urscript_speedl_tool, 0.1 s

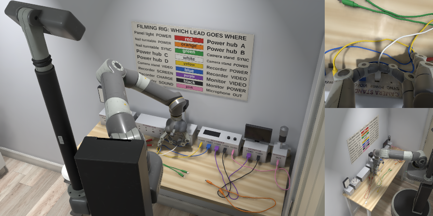R 7 1266 1397, -1 100 -2, -95 0 32, 0, tips 0 -12 159, 30 95 176, 0 8 161, -30 94 176. Base. Camera 1312, -3 59 81, 100 6 0

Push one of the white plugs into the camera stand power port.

speedl(in_tool([-0.018, -0.007, 0.009, 0.00, 0.00, 0.00]), a=5)
rq_move(255)
set_thumb([0.000, 0.000, 0.000])
set_index([0.000, 0.000, 0.000])
set_middle([0.000, 0.000, 0.000])
set_ring([0.000, 0.000, 0.000])
set_base([0.000, 0.000, 0.00])
